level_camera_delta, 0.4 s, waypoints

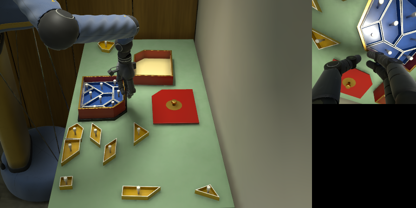R -114 1036 1385, 3 100 4, -48 -2 88, 14, tips 0 -19 177, 15 17 178, -15 17 178. Base. Camera 1955, 1 62 78, 100 -2 0

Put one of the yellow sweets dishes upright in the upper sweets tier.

R499500500500500500501t500500500i500500500m500500500 B520453500
